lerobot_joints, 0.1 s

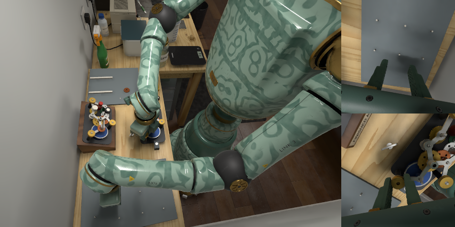R joints 61 -6 -97 63 87 -87 -37, 394 76 75, 0 1 -100, -69 -73 -1, 23. L joints 37 16 -23 66 64 -116 48, 516 260 99, 0 0 -100, 8 100 0, 40. Torso joints 462. Base. Camera 449 394 731, -22 -50 -84, -97 23 12
{"right_j1.pos": 60.6, "right_j2.pos": -5.5, "right_j3.pos": -96.7, "right_j4.pos": 63.0, "right_j5.pos": 87.4, "right_j6.pos": -86.6, "right_j7.pos": -37.0, "right_grip.pos": 21, "left_j1.pos": 37.4, "left_j2.pos": 15.8, "left_j3.pos": -23.2, "left_j4.pos": 66.4, "left_j5.pos": 64.1, "left_j6.pos": -116.1, "left_j7.pos": 48.2, "left_grip.pos": 37, "t1.pos": 462.0, "forward.pos": 0.0, "left.pos": 0.0, "turn_left.pos": 0.0}

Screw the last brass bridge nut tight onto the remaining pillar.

{"right_j1.pos": 60.0, "right_j2.pos": -5.5, "right_j3.pos": -95.6, "right_j4.pos": 62.6, "right_j5.pos": 87.0, "right_j6.pos": -87.5, "right_j7.pos": -6.4, "right_grip.pos": 12, "left_j1.pos": 37.4, "left_j2.pos": 15.8, "left_j3.pos": -23.2, "left_j4.pos": 66.3, "left_j5.pos": 64.1, "left_j6.pos": -116.1, "left_j7.pos": 48.1, "left_grip.pos": 37, "t1.pos": 462.0, "forward.pos": -0.1, "left.pos": 0.0, "turn_left.pos": 0.0}
